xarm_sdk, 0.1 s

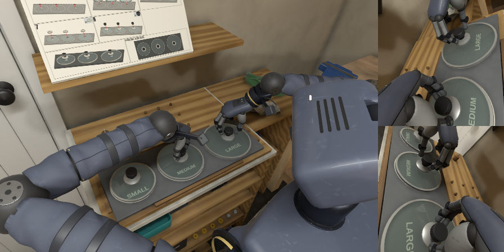R 433 -177 83, 0 -1 -100, 59 81 -1, 36, tips 15 21 125, 24 72 125, 6 72 125, -10 40 62, -22 40 56. L 438 24 84, -1 1 -100, -60 80 1, 36, tips 15 -21 125, 23 -72 126, 6 -72 125, -10 -40 63, -22 -39 55. Base. Camera 11 306 671, 59 -43 -68, -54 -84 5
right.set_servo_cartesian([433.0, -177.0, 83.2, -179.4, 0.2, 144.1])
right.set_gripper_position(323)
right.move_thumb(14.9, 20.9, 124.6)
right.move_index(24.1, 72.3, 125.5)
right.move_middle(6.0, 72.4, 125.3)
right.move_ring(-9.9, 39.7, 61.8)
right.move_little(-21.5, 39.7, 56.4)
left.set_servo_cartesian([438.2, 23.9, 83.6, 179.5, 0.0, -143.2])
left.set_gripper_position(318)
left.move_thumb(15.2, -21.3, 124.5)
left.move_index(23.4, -72.3, 125.7)
left.move_middle(6.4, -72.2, 125.1)
left.move_ring(-9.8, -40.0, 62.6)
left.move_little(-21.8, -39.4, 55.4)
base.move(0.0, 0.0, 0.0)

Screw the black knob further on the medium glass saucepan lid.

right.set_servo_cartesian([434.2, -177.1, 83.1, -179.9, 0.1, 163.1])
right.set_gripper_position(322)
right.move_thumb(14.7, 20.8, 124.5)
right.move_index(24.0, 72.0, 125.4)
right.move_middle(5.9, 72.5, 125.3)
right.move_ring(-9.9, 40.7, 64.9)
right.move_little(-21.7, 40.0, 57.9)
left.set_servo_cartesian([438.3, 22.8, 83.5, 179.9, 0.3, -119.7])
left.set_gripper_position(316)
left.move_thumb(15.7, -21.6, 124.6)
left.move_index(23.4, -72.4, 125.7)
left.move_middle(6.4, -72.5, 125.2)
left.move_ring(-9.8, -39.9, 64.0)
left.move_little(-21.5, -39.5, 57.2)
base.move(-0.1, 0.0, 0.0)
